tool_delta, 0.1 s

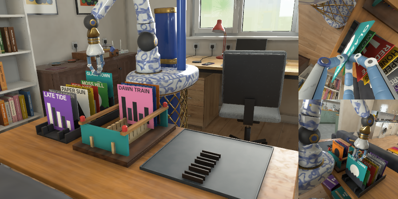R -278 257 1334, 3 100 4, -54 5 -84, 0, tips 0 -9 146, 7 5 146, -5 5 146. Base. Camera 502, -1 30 95, 100 4 0

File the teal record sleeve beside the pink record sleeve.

R518498452500500500499t500510495i489493493m512492492 B500500500
